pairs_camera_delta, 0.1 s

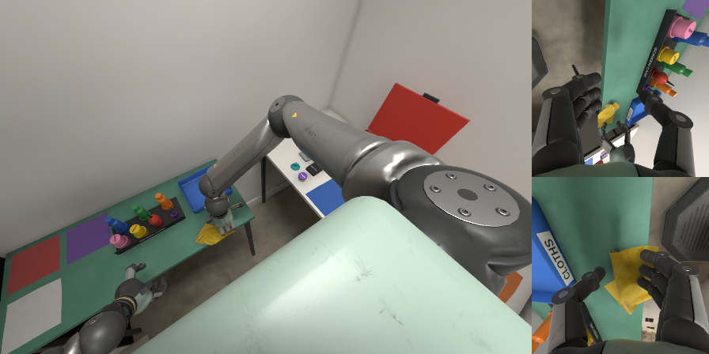R -181 188 807, -12 45 88, 54 78 -32, 49, tips 0 -32 145, 23 36 146, 0 35 146, -23 32 146. L -376 320 613, -20 1 98, -54 -84 -10, 56, tips 0 37 145, 23 -36 147, 0 -36 146, -23 -36 146. Base. Camera 807, 0 -58 -82

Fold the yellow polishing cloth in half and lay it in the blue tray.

R: position x=+7 y=+2 z=-9 rotation rx=+3.3 ry=-2.1 rz=+1.7 grip=-2 thumb thumb_x=+0 thumb_y=-1 thumb_z=+0 index index_x=+0 index_y=-5 index_z=+0 middle middle_x=+0 middle_y=-4 middle_z=+0 ring ring_x=+0 ring_y=-1 ring_z=+0 | L: position x=+0 y=+0 z=+0 grip=+1 thumb thumb_x=+0 thumb_y=+0 thumb_z=+0 index index_x=+0 index_y=+0 index_z=+0 middle middle_x=+0 middle_y=+0 middle_z=+0 ring ring_x=+0 ring_y=+0 ring_z=+0 | base forward=+0 left=+0 turn_left=+0.0
